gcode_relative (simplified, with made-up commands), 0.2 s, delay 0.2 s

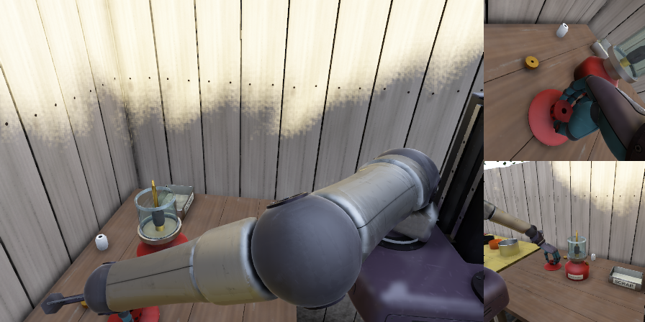R 596 79 856, -1 -1 -100, 35 -94 1, 36, tips 14 22 124, 21 72 125, 4 73 125, -13 66 122, -28 69 109. Base. Camera 311 483 1457, 8 -88 -46, -100 -9 1

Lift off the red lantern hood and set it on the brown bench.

G91 G1 X0.1 Y0.0 Z13.2 A-0.1 B0.0 C-0.5 S41.2
M100 (thumb) -0.7 -8.6 0.2
M100 (index) -0.5 6.3 0.1
M100 (middle) -0.3 5.2 0.3
M100 (ring) 0.0 4.1 0.0
M100 (little) -0.1 3.8 0.0
